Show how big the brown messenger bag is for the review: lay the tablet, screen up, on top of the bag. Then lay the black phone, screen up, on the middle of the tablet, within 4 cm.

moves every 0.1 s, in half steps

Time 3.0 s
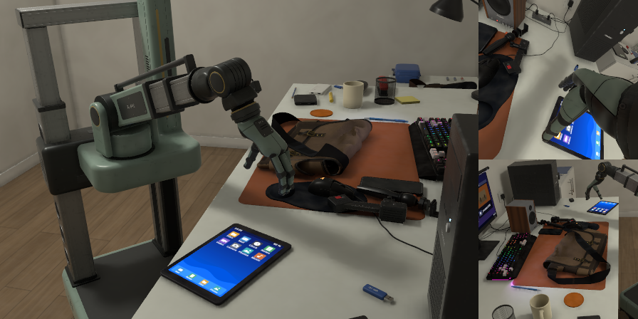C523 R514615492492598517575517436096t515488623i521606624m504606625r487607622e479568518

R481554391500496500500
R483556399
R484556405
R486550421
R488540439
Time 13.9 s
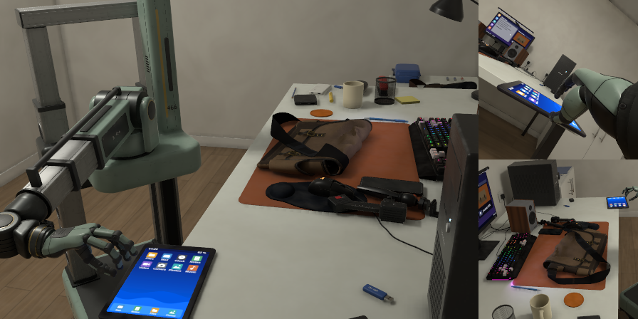C523 R437639449572569487567427487049t515523624i521570625m504605625r488571622e386623480

R487536499488498439500t500501499i500498499m500498500r500511500
R496536499488498439500t501512497i500492498m500494501r500511500
R509534496491498441500t499500500i500500501m500497500r500497500
R523532495491500445500t500498501i500502501m500495500r500495500
R539526493493500452500m500493500r500495500
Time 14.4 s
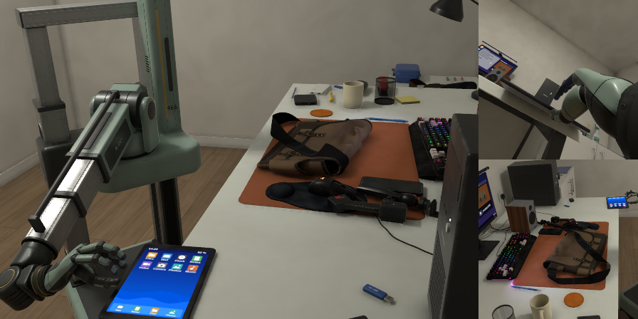C523 R437645449595525483525403496042t515526624i521567626m504600625r488573622e386650478

R550520493493500461500m500491500r500496500
R554514492495500468500m500490500
R547508491497500476500m500490500
R537504493498500484500m500489500
R523502495m500489500
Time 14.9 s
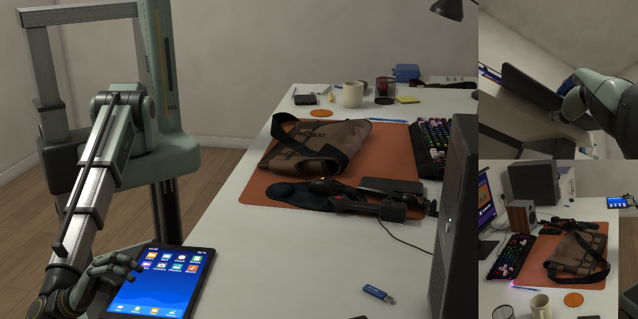C523 R447647447598502482502400499036t515525624i521568625m504584625r488569622e398663475

R514500497499500496500t500498500m500489500
Rm500489500
Rt500507499i500496499m500499500
Rt501520495i500490497m500499499
Rt499500500i500501500m500497500
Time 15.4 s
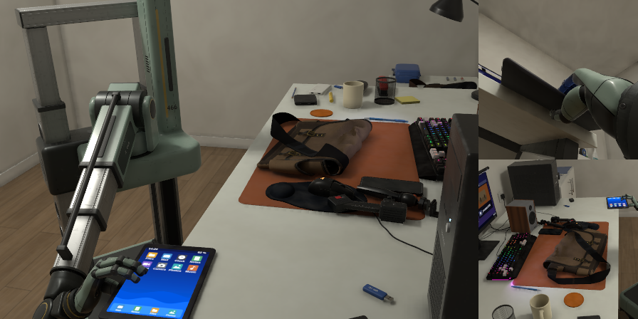C523 R448647447598500482500400500021t515532623i521563624m504573625r488569622e400664474

Rt500493501i500505501m500495500
Rt500492502i500501501m500498500r500496500
Rt500497501m500497500r500494500
R500500500i500496500m500495500r500494500
Rt500499500i500497500r500494500
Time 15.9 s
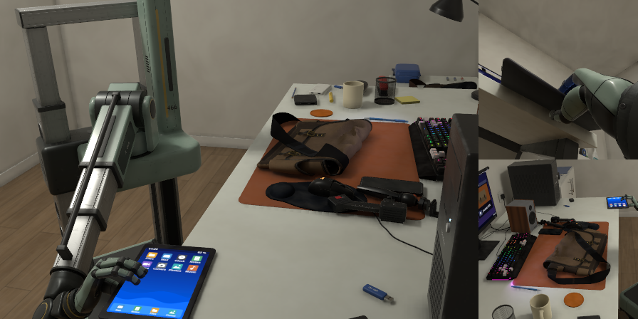C523 R448647447598500482500400500025t515526624i521564625m504568625r488564622e400664474

Ri500497500m500495500r500494500
Ri500496500m500495500r500494500
Ri500496500m500495500r500494500
Ri500496500m500495500r500494500
Ri500496500m500495500r500495499
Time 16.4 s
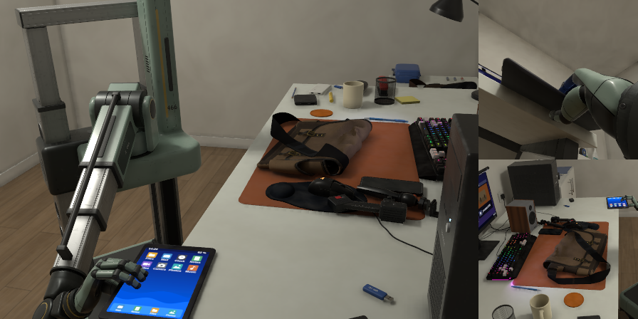C523 R448647447598500482500400500018t515525624i521558625m504559625r487555622e400664474

Ri500496500m500495500r500499499
Ri500496500m500495500
Rm500495500
Rt500506499i500498499m500499499r500498499
Rt501517496i499493496m500497497r501497499
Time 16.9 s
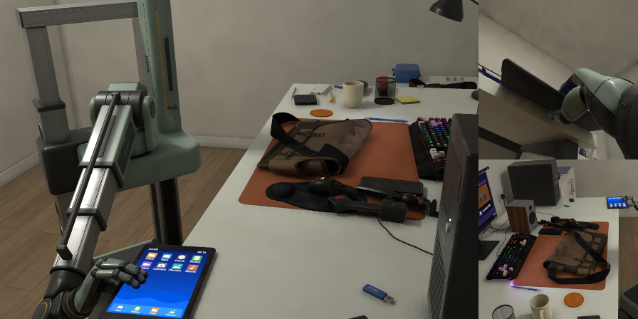C523 R448647447598500482500400500012t515526624i521554625m504554626r487554622e400664474

Rt503527491i499486494m500493496r501496498
Rt503529487i499483491m500491495r501496498
Rt503526488r500496498
Rt503527488i499480491m501489495
hold
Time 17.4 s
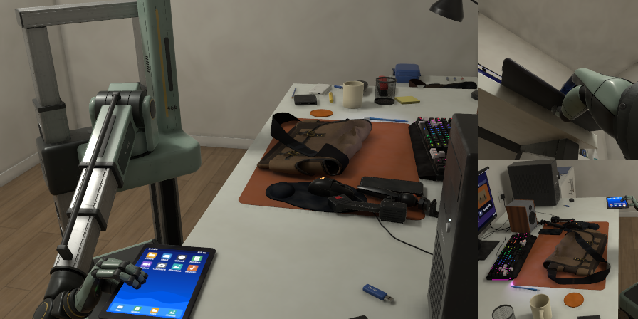C523 R448647447598500482500400500002t515536622i519553624m504553625r487554621e400664474

Rr501495498
R500492498
R500476500
R500460500
R500446500
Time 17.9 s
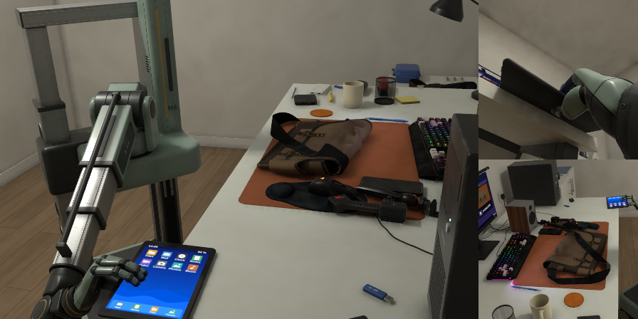C523 R448644447598500482500400500002t515535623i521551625m505552625r488553621e400661474

R500436500500500502500
R500422500501500506500
R500420500501500506500
R500426500501500506500
R500446500501500504500
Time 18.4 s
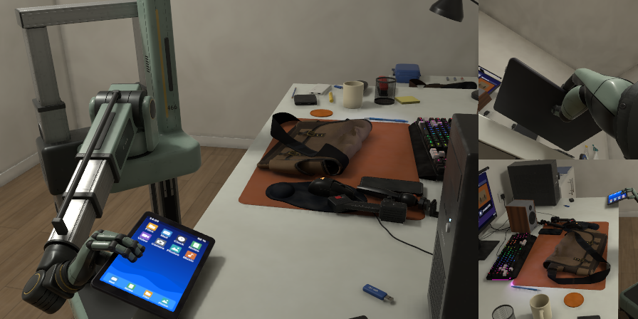C523 R448631446598504483504400499002t516536622i521553625m505552625r488552621e399647475

R500468500
hold
hold
hold
R512494516500496498500
